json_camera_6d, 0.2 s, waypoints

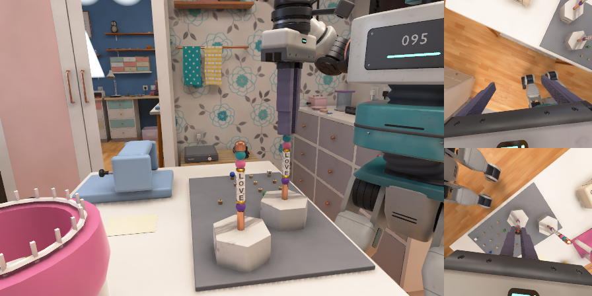R 124 -39 518, 2 97 25, -61 21 -76, 15. L 403 -78 309, 2 97 25, -63 -18 76, 128. Base. Camera 1078, -2 -97 -25
{"right": {"position": [0.124, -0.039, 0.518], "rotation": [0.792, 0.135, -0.595, -0.610, 0.208, -0.765], "gripper": 0.015}, "left": {"position": [0.403, -0.078, 0.309], "rotation": [-0.780, 0.175, -0.601, -0.625, -0.183, 0.759], "gripper": 0.128}, "base": [0.000, 0.000, 0.000]}

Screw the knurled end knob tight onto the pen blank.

{"right": {"position": [0.124, -0.038, 0.519], "rotation": [0.445, 0.221, -0.868, -0.895, 0.133, -0.425], "gripper": 0.030}, "left": {"position": [0.402, -0.078, 0.309], "rotation": [-0.780, 0.175, -0.601, -0.626, -0.183, 0.759], "gripper": 0.128}, "base": [0.000, 0.000, 0.000]}
